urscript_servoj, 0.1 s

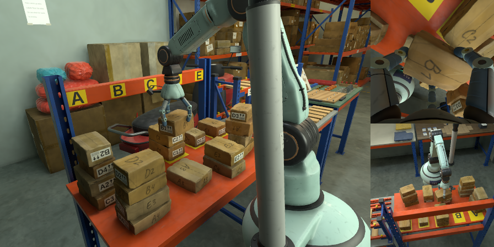R joints -4 7 104 -1 59 83, 424 30 232, -1 0 -100, 21 -98 0, 100, tips 0 -58 147, 49 28 147, -51 29 146. Torso joints 239. Base. Camera -238 573 545, 68 -63 -37, -68 -73 -2
servoj([-0.0736, 0.1296, 1.8208, -0.0179, 1.0350, 1.4419])
rq_move(76)
set_thumb([0.000, -0.058, 0.147])
set_index([0.049, 0.028, 0.147])
set_middle([-0.051, 0.029, 0.146])
set_torso([0.239])
set_base([0.000, 0.000, 0.0000])

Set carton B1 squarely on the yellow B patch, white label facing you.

servoj([-0.1426, 0.2148, 1.6944, -0.0238, 1.0737, 1.0934])
rq_move(103)
set_thumb([0.000, -0.050, 0.147])
set_index([0.036, 0.021, 0.146])
set_middle([-0.039, 0.022, 0.146])
